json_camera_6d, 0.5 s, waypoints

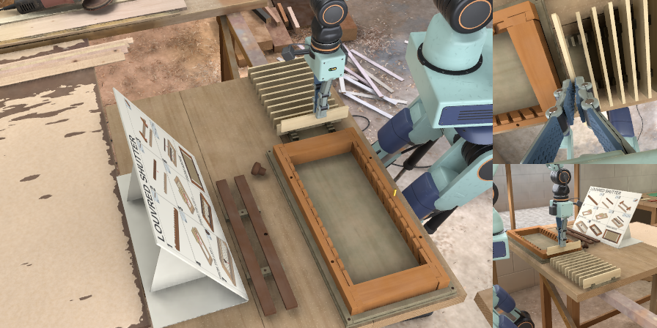R 177 -133 1445, 3 70 72, -30 -68 67, 4. Camera 1056, -2 -69 -73
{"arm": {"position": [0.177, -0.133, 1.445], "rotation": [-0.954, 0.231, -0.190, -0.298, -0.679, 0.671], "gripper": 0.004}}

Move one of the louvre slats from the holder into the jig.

{"arm": {"position": [0.217, -0.013, 1.324], "rotation": [-0.956, 0.227, -0.185, -0.222, -0.154, 0.963], "gripper": 0.000}}
